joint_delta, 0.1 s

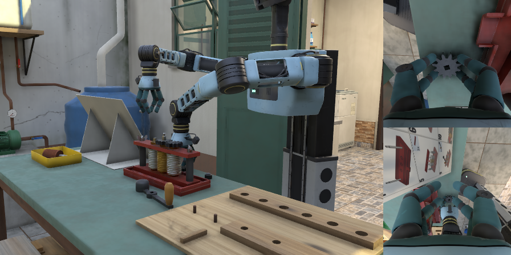R joints 106 51 -98 97 -79 93 23, 495 -234 219, 0 1 -100, -92 -39 0, 20, tips 19 -18 131, 19 18 131, -19 18 131, -19 -18 131. L joints 89 -2 -114 80 -86 66 104, 417 -73 14, 0 0 -100, 92 39 0, 36, tips 18 25 130, 19 -27 131, -19 -26 130, -19 26 131. Torso joints 742. Base. Camera 829 1156 363, -34 -93 -15, -94 35 0

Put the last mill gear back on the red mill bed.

R500500500501500500500501t500500500i500500500m500500500r500500500 L502500501502500501502485t501491498i500517495m500514496r500484495 B500500500
